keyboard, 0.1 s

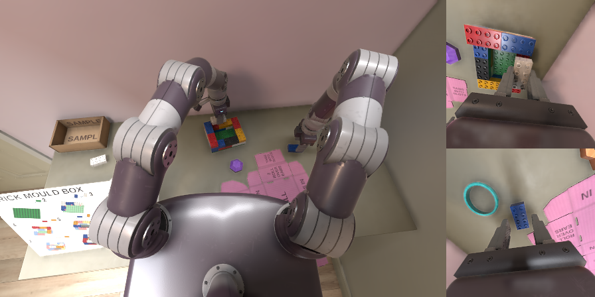R 327 790 423, 0 100 0, -9 0 -100, 46. L -21 749 530, 1 100 0, -30 0 95, 30. Base. Head 0 63. Camera 844, 0 89 45, 100 0 0

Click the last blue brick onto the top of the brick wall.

L> x30
